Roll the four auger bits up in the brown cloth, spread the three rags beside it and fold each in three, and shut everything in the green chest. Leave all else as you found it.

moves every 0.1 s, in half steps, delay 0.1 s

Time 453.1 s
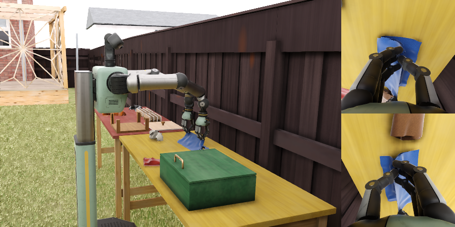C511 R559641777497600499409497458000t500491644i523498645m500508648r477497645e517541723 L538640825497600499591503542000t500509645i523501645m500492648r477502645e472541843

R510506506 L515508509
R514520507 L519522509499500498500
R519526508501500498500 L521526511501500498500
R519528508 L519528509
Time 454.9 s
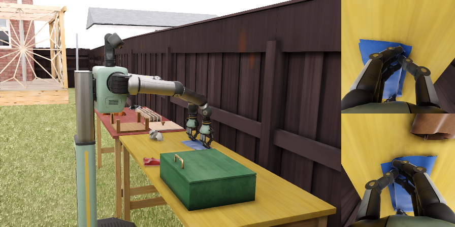C511 R567657781502600501409502458000t500492644i523498645m500508648r477497645e512555734 L548656829503600501590497542000t500509645i523501645m500492648r477502645e476554832

R495498495
hold
hold
hold
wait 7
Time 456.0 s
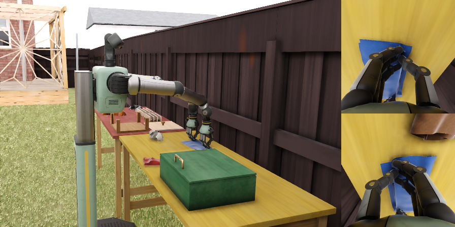C511 R567657781502600501409502458000t500492644i523498645m500508648r477497645e512555734 L548656829503600501590497542000t500509645i523501645m500492648r477502645e476554832

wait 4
R497498497t500505498i500501500m500493497r500501500 L496500501t500493497i500499500m500509497r500499500
R499498498t500498499i500509501m500500498r500509501 L498500501t500501498i500492501m500501498r500491501
R500498500501500498500t500488501i500515502m500510499r500518502 L501500502t500511499i500485501m500490498r500486501
R502498501t500484501i500519502m500514499r500521502 L502500501501502498500t500516500i500480501m500488498r500482501
R504498501503500495500t500485501i500516501m500514500r500516501 L504498501503502495500t500515501i500479501m500485499r500484501
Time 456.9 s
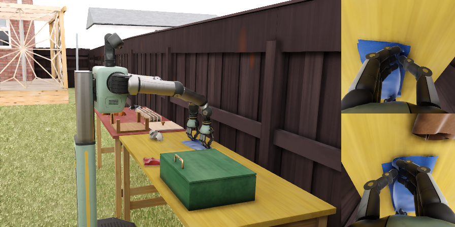C511 R568657781503600502409504458013t500484645i523510646m500515647r477511646e512555734 L549657830503600502591496542012t500516644i523489646m500486647r477490646e477555831

R503498503502500493500t500491500i500513500m500508500r500512500 L505496503502500493500i500483501m500491500r500487501
R507496502502500493500i500508500 L505496505502500493500t500504500i500493500
R507494504504500493500 L507496504502500493500i500499500r500496500
R509494504504502493500 L508494506504500493500i500502500
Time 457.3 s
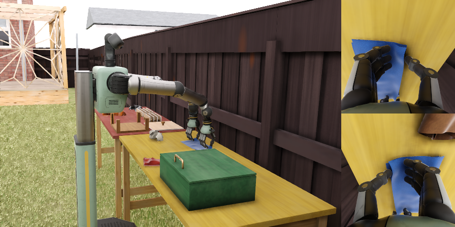C511 R571657783508600504410509458030t500476645i523522646m500523647r477522646e513555732 L552656831508600503590491542030t500524645i523475646m500478646r477478647e476554832

R513492503504502491500 L508492506504500491500
R514490505505500488500 L505490505506500490500
R511484503505500488500 L505486503506500490500
R505476503 L502476499502500493500
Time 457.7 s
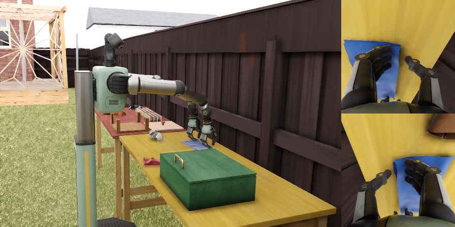C511 R574655784515599507410517459030t500475645i523523646m500523647r477523646e515553729 L554655832515599507590484541030t500524645i523477646m500477646r477477647e475552836

R498470499 L496470499
R483462492 L489460499
R472456487e514460467 L481454492
R466450482e515454461 L474448486
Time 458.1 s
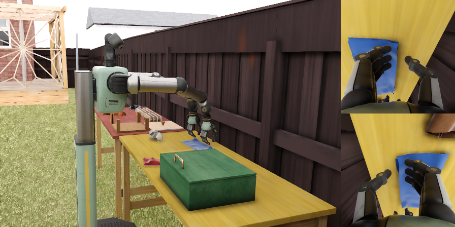C511 R572647783516598507410518459030t500475645i523523646m500523647r477523646e517546723 L553647831516598507589483541030t500524645i523477646m500477646r477477647e473546841

R464448480 L465448484
R458448480 L458448482e483458529
R453456479 L453456479
R467472486 L467472486
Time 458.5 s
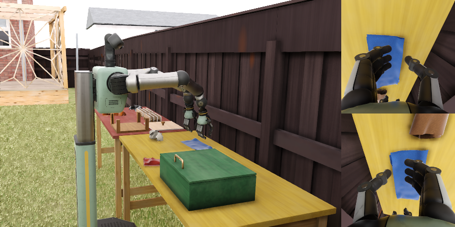C511 R563637779517598507411518459030t500475645i523523646m500523647r477523646e520536712 L545636828516598507589482541030t500524645i523477646m500477646r477477647e469536849

hold
R498500499
hold
hold
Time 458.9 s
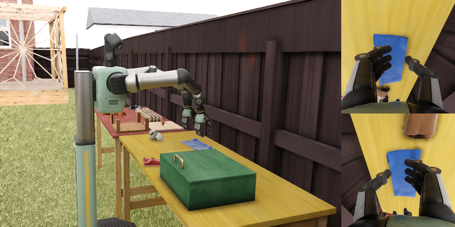C511 R562636778516598507410518459030t500475645i523523646m500523647r477523646e520535711 L543635827516599507589483541030t500524645i523477646m500477646r477477647e468536850

hold
hold
R498498501 L497496497
L498498499
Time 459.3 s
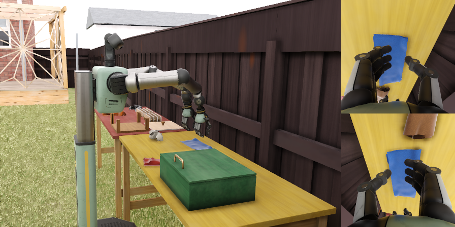C511 R562636778516598507410518459030t500475645i523523646m500523647r477523646e520535711 L543635827516599507589483541030t500524645i523477646m500477646r477477647e468536850

hold
hold
hold
R476484502499500502500t500496500i500504500m500504500r500504500 L473484509499500502500t500504500i500497500m500496500r500497500
R456472507497498505500t500493500i500507500m500507500r500508500 L451472519499500504500t500507500i500493500m500493500r500493500
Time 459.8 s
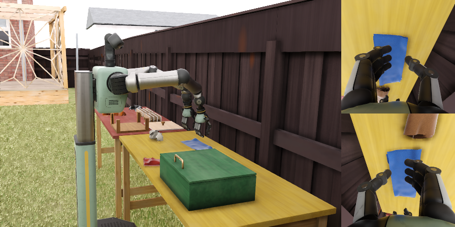C511 R562636778516598507410517459030t500475645i523523646m500523647r477523646e520535711 L543635827515599507590483541030t500524645i523477646m500477646r477477647e467535852

R447468512497498505500t500490500i500510500m500510500r500510500 L440466524497500505500t500510500i500490500m500490500r500490500
R445470512498500507500t500488500i500512500m500511500r500511500 L438466524497500505500t500511500i500489500m500489500r500489500
R447472512498500507500m500509500r500509500 L442468523497498505500t500510500i500491500m500490500r500490500
R447474512498500507500 L444470525498498507500m500494500r500494500
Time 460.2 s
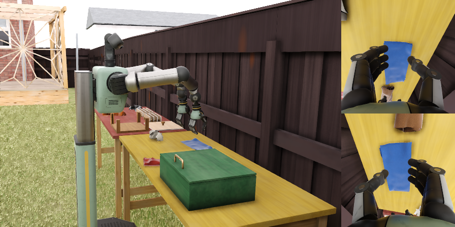C511 R551629781512599505410513458051t500465645i523534647m500534647r477534646e519531712 L530628832512599505590487542050t500534645i523466647m500467647r477467647e459530862

R448476514497500505500 L443474525498500507500
R446478516497500505500t500498500 L440474524498500507500
R445480520497500505500 L438476524
R446484522499500504500e489480530 L441480526499500504500e459486531
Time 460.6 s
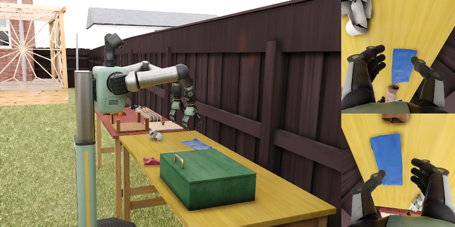C511 R540624784508600504410509458059t500461645i523537647m500537647r477538646e518528714 L518622838508600504590491542059t500539645i523463647m500463647r477463647e449527871

R447488526499500504500e484472533 L439484528e457488532
R447488526 L439486528499500502500e454482529
R445490529499500502500 L437490529497500505500e453476525
R445490529499500502500 L437488527e451482525
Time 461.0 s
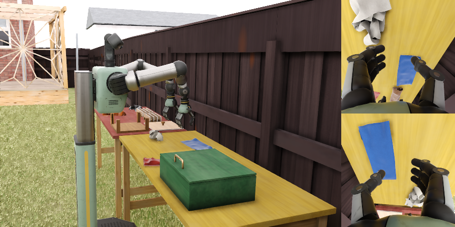C511 R528622791506600503409506458059t500461645i523537647m500538647r477538646e515524721 L505619845506600503590493542059t500539645i523463647m500463647r477463647e438522878

R447492526499500504500 L437488527499500504500
R447492528499500504500 L437488529499500504500
R447492528e481486538 L437490527
R447490528499500502500e477478539 L437490527499500504500
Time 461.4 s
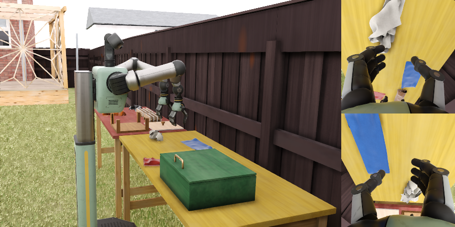C511 R517620797503600502409503458059t500461645i523537647m500538647r477538646e512522727 L492617852504600502591496542059t500539645i523463647m500463647r477463647e426522884

R445490529499498502500e479488539 L437488527
R445490527499500504500e482498536 L439488526499500502500
R447492526499500504500 L439488528497500505500
R451492525 L443488525
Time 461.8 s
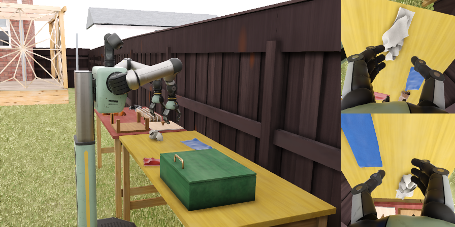C511 R505619804501600500409501458059t500461645i523537647m500538647r477538646e508520735 L478615858502600501591498542059t500539645i523463647m500463647r477463647e412524889

R469494514 L464492513
hold
L499498496
R501500496
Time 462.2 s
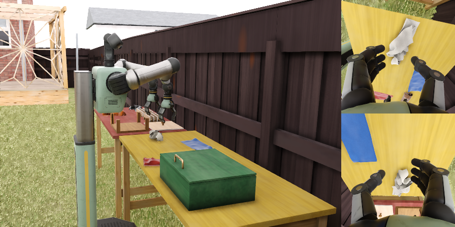C511 R500618807501600500409500458059t500461645i523537647m500538647r477538646e507520737 L472614862500600500591500542059t500539645i523463647m500463647r477463647e407525890

hold
hold
B497503500
B489511500
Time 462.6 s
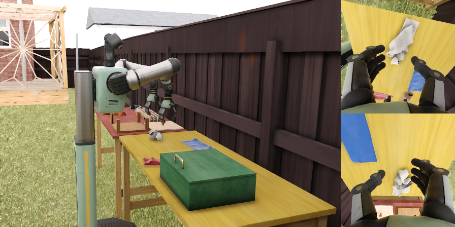C511 R500618807500600500409500457059t500461645i523537647m500538647r477538646e506520738 L472614862500600500591500542059t500539645i523463647m500463647r477463647e406525890

B477521499
B467529498
R488494501 B461535498
B461536498
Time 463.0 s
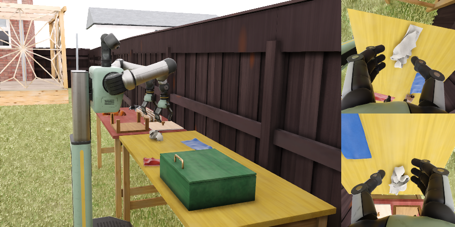C511 R487618812500600500409500458059t500461645i523537647m500538647r477538646e491520743 L459614866500600500591500542059t500539645i523463647m500463647r477463647e391525897

B464533498
B473525499
B484514499
R509500494501500502500
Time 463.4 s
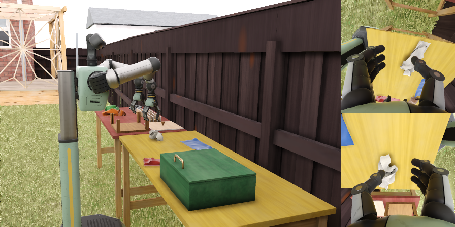C511 R468617819501600500409501458059t500461645i523537647m500538647r477538646e476520749 L441614874501600500591499542059t500539645i523463647m500463647r477463647e377524903

R506500492
hold
hold
hold
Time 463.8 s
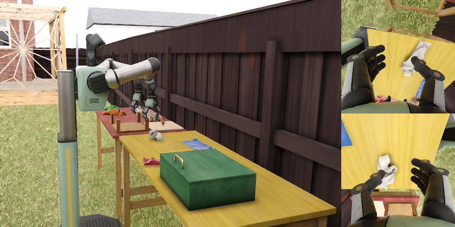C511 R470618818500600500409500458059t500461645i523537647m500538647r477538646e476520749 L443614873500600500591500541059t500539645i523463647m500463647r477463647e377525903

hold
hold
hold
R503500495
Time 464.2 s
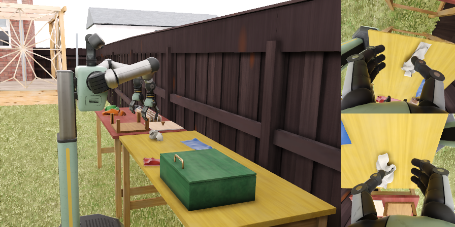C511 R469618819500600500409500458059t500461645i523537647m500538647r477538646e475520749 L441614874500600500591500542059t500539645i523463647m500463647r477463647e377525903

hold
R498500499500506500500t500503500i500497500m500497500r500497500 L499498498498500499500t500497500i500503500m500503500r500503500
R501506502500520500500t500507500i500493500m500493500r500493500 L502496499495500497500t500495500i500505500m500505500r500505500
R507512502500530500500t500510500i500490500m500490500r500490500 L508494500493502498500t500495500r500505500
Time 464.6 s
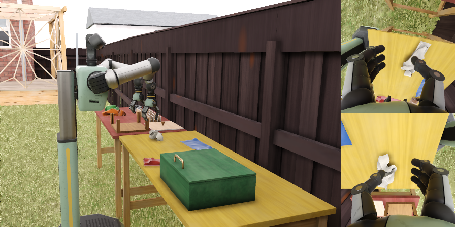C511 R469618819500600500408500462057t500461645i523536647m500537647r477537646e476521749 L442614873501600499591500542058t500539645i523464647m500464647r477464647e376525903

R509514502500534500500t500501500i500499500m500499500r500499500 L512496499493502496500t500495500i500505500m500505500r500505500
R511514501500534500500t500505500i500498500m500498500r500498500e496504509 L512496499493502496500t500495500i500505500m500505500r500505500
R509514502502534499500t500502500i500498500m500497500r500498500e494498510 L510496497493502496500t500495500i500505500m500505500r500505500
R506512500502534499500t500505500i500495500m500494500r500495500 L508494498491502496500i500502500m500502500r500502500
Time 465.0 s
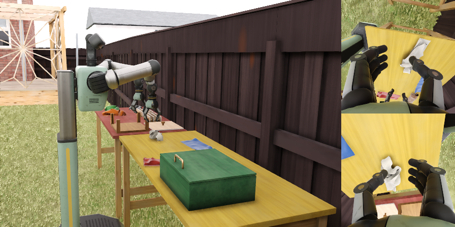C511 R472622820500600499401500486046t500467645i523531647m500531647r477532647e475523751 L445614874503600493592500540046t500533645i523469647m500469647r477469647e375526903

R506512500500534500500t500504500r500495500 L508494498491502496500t500499500i500501500m500501500r500501500
R507514502500532500500i500498500m500498500r500499500 L510496499493500498500t500498500i500501500m500501500r500501500
R507514502500532500500t500501500m500499500r500499500 L512496499493502498500
R509514502502532499500t500502500i500499500m500499500r500499500 L512496497491502496500
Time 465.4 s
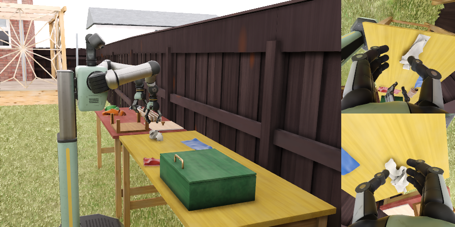C511 R473625821500600500401500511037t500471645i523527647m500526647r477527647e476527752 L447613874505599487592500539042t500531645i523471647m500471647r477471647e374527904

R509514502502534499500t500501500 L510496497491502496500
R507512502500534500500 L508494500493500496500
R507512502500534500500 L510494499493502496500
R507512502500532500500 L510496497493502496500
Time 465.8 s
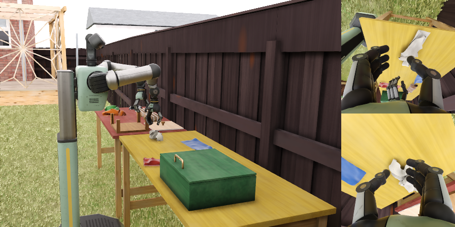C511 R475628822500600500407500536036t500472645i523526647m500526647r477526647e476531753 L450612874508598481592500538041t500530645i523472647m500472647r477472647e373528904

R507514502500534500500m500501500e495512512 L510496497493502496500
R507514502500534500500e493504512 L510496499491502496500
R509512502502534499500e494502510 L510496499491500496500
R509512502501532498500 L510496499493500496500
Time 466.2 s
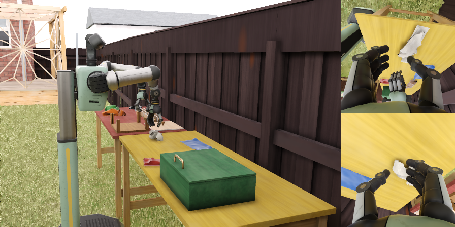C511 R477631823499600500419500559036t500472645i523526647m500526647r477526647e476533754 L452612874510596474593500537041t500530645i523472647m500472647r477472647e372529904

R507512502502532499500 L510496497493502498500
R507514502500534500500 L510494497493502496500
R509514502500534500500 L512494497493502496500
R507514502500532500500 L510496499491502496500
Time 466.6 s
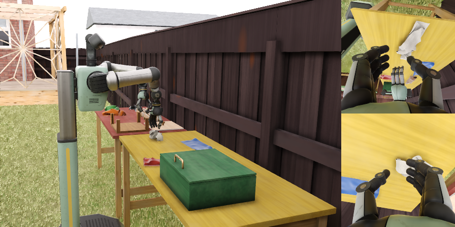C511 R479635824500600500436500577036t500472645i523526647m500526647r477526647e476537755 L455611874512594469593500536041t500530645i523472647m500472647r477472647e372530904

R509514502500534500500 L510496499491502496500
R507514502502534499500 L510496497493500496500
R507512502502534499500 L510494499493502496500
R506510500500526500500 L508494498493502498500
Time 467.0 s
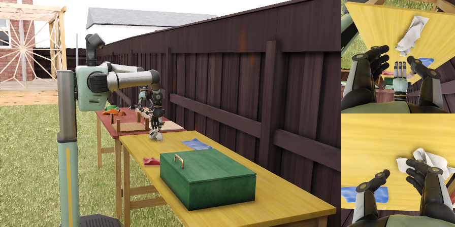C511 R481638826500600500458500591036t500472645i523526647m500526647r477526647e475541756 L457611874514592463594499535041t500530645i523472647m500472647r477472647e373531905

R502504499500512500500
hold
hold
hold
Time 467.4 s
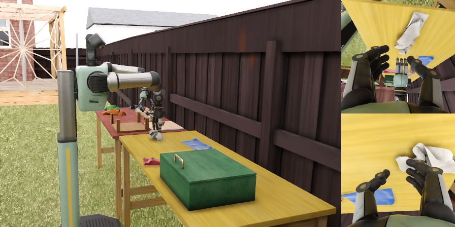C511 R482639826500600500466500594036t500472645i523526647m500526647r477526647e475542757 L458610874515591460594500534041t500530645i523472647m500472647r477472647e373531905

R499498496
R501498496
L499500496
R501498496
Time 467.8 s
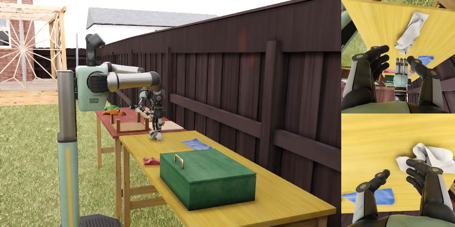C511 R482639826500600500466500594036t500472645i523526647m500526647r477526647e475542756 L458610874515591460594500534041t500530645i523472647m500472647r477472647e373531905

L499498496
hold
hold
R498510499
R498520501
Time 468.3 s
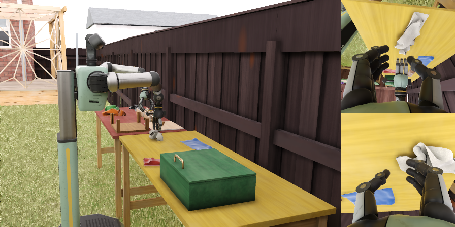C511 R482640826500600500466500594036t500472645i523526647m500526647r477526647e475543757 L458610874515591460594500534041t500530645i523472647m500472647r477472647e373531905

R498524501
R498524501
R498524499
R499524498499500498500
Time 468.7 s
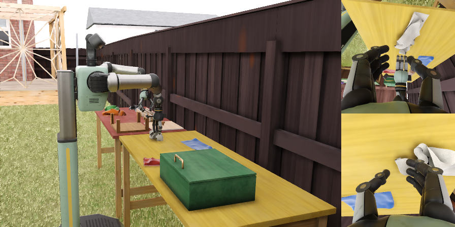C511 R482646827499600500466500594036t500472645i523526647m500526647r477526647e474547758 L458611874515591460594500534041t500530645i523472647m500472647r477472647e373531905

R500524500
R498522501
R498520499502500499500
R499518498
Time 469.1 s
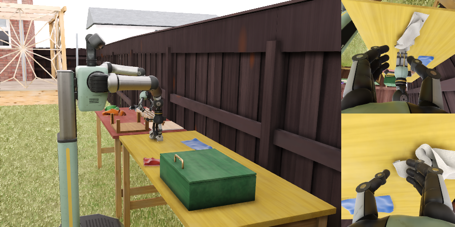C511 R482651827500600500466500594036t500472645i523526647m500526647r477526647e473550759 L458611874515591460594500534041t500530645i523472647m500472647r477472647e373531905

R499518496
R497516497
R499516498
R499516498e492508510
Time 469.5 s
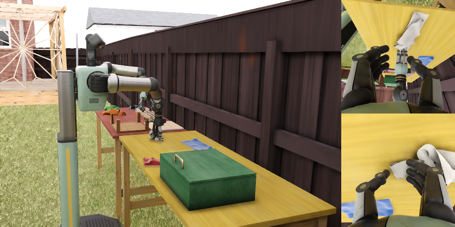C511 R482655827500600500466500594036t500472645i523526647m500526647r477526647e473553760 L458611874515591460594500534041t500530645i523472647m500472647r477472647e373531905

R499518496e493508512
R499516496
hold
R497502497
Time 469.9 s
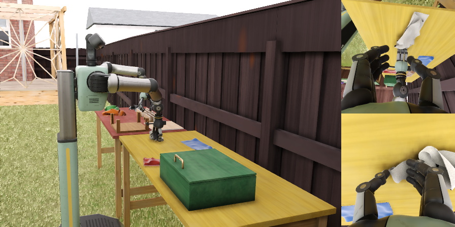C511 R482658827500600500466500594036t500472645i523526647m500526647r477526646e472554761 L458611874515591460594500534041t500530645i523472647m500472647r477472647e373531905

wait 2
Rm500499499
Rt500502500i500498500m500498500r500498500
Rt500505500i500495500m500495500r500495500
R498498499
R498498501t500505500i500495500m500495500r500495500
